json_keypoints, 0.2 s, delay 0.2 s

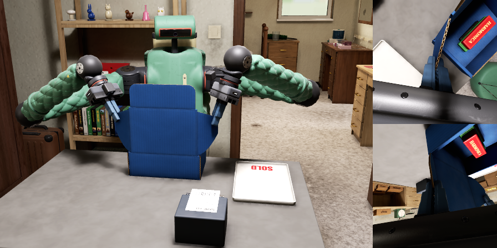R 834 -189 194, 47 49 -73, -73 68 -1, 2. L 893 128 193, 15 -35 -92, -93 -36 -2, 2. Base. Camera 2054 12 550, -95 2 -30, 3 100 -1
{"right": {"points": [777.6, -248.3, 281.4, 842.4, -197.0, 193.7, 826.1, -181.8, 193.4]}, "left": {"points": [874.9, 170.2, 303.8, 883.0, 123.8, 192.9, 903.8, 131.8, 193.3]}, "base": [0.0, 0.0, 0.000]}

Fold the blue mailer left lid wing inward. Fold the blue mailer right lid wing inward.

{"right": {"points": [746.2, -215.8, 277.3, 825.2, -183.7, 192.3, 814.9, -166.6, 191.6]}, "left": {"points": [840.0, 156.5, 300.0, 865.5, 114.0, 190.3, 881.3, 126.2, 191.1]}}
